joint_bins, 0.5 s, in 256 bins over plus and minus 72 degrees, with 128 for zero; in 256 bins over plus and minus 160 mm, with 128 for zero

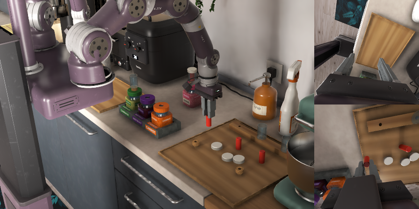R joints -1 59 26 68 -1 26 1, 518 -185 97, 2 -1 -100, 2 -100 1, 18. L joints 36 29 35 104 0 13 -117, 323 379 179, -1 -1 -100, 99 16 -1, 69. Torso joints 961. Base. Camera -495 -1311 914, 51 73 -46, 81 -59 -5

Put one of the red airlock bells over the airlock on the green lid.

105 107 132 144 129 129 129 42 128 128 128 128 128 128 128 187 128 128 128 128
